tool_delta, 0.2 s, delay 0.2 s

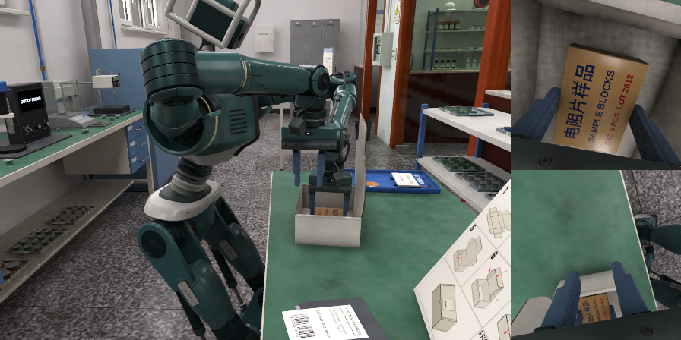R 108 268 785, 0 100 0, -98 0 18, 36. L 191 433 973, -1 100 0, -98 -1 19, 76. Base. Camera 478, -1 30 96, 100 2 0

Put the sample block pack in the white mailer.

R500500500 L499499513500500500516 B500500500
